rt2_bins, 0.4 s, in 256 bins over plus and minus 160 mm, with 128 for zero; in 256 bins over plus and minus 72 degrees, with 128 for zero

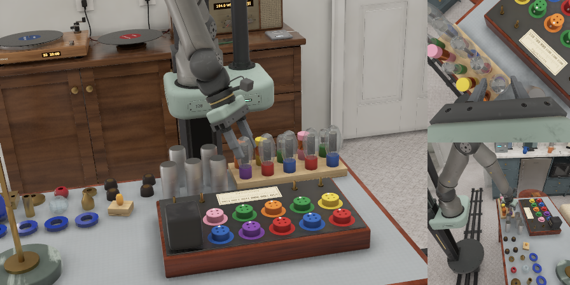R 494 45 98, 27 33 -91, 78 -63 0, 53. Base. Camera 1767 -186 675, -91 11 -39, 15 99 -7

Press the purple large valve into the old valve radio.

0 128 128 124 128 128 128 133 128 128 128
